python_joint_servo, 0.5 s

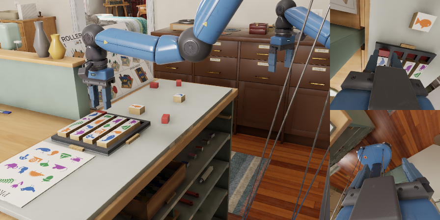R joints 0 -17 130 0 -113 0, 314 -215 106, 0 0 -100, 0 -100 0, 94. L joints 34 23 76 0 -99 -98, 490 494 69, 0 0 -100, -90 -44 0, 39. Torso joints 793. Base. Camera -480 929 456, 76 -54 -37, -59 -81 -3
right.servo_j([0.000, -0.302, 2.272, 0.000, -1.970, 0.001])
right.gripper.move(0.094)
left.servo_j([0.599, 0.403, 1.328, 0.005, -1.730, -1.717])
left.gripper.move(0.039)
torso.move(0.793)
base.move(0.000, 0.000, 0.000)

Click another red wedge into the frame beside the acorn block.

left.servo_j([0.576, 0.232, 1.593, 0.004, -1.831, -1.164])
left.gripper.move(0.045)
